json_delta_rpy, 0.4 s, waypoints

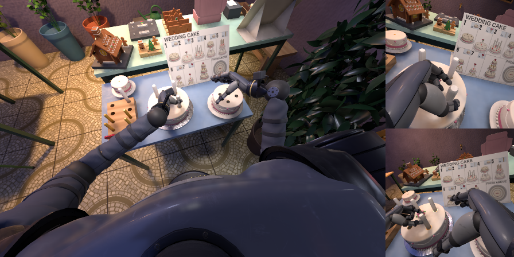R 456 -220 272, 20 76 -62, 98 -17 12, 96, tips 15 -12 123, 21 106 124, 4 106 125, -13 107 122, -28 104 102. L 537 -59 174, 32 -70 -64, -91 -41 0, 20, tips 15 -23 124, 15 -72 126, 6 -43 74, -9 -40 66, -21 -39 59. Base. Head -16 64. Camera 110 -17 694, 42 -12 -90, -28 -96 0

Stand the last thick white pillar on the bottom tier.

{"right": {"position": {"x": -0.2, "y": 0.3, "z": 0.2}}, "left": {"position": {"x": 7.1, "y": 62.9, "z": 30.0}, "rotation": {"roll": 0.0, "pitch": -0.1, "yaw": 0.0}, "grip": 0.25, "thumb": {"thumb_x": 0.1, "thumb_y": 2.7, "thumb_z": 0.0}, "index": {"index_x": -0.1, "index_y": -1.9, "index_z": 0.0}, "middle": {"middle_x": -0.4, "middle_y": -0.3, "middle_z": -0.4}, "ring": {"ring_x": 0.0, "ring_y": -0.1, "ring_z": 0.2}, "little": {"little_x": 0.6, "little_y": -0.1, "little_z": 0.2}}}
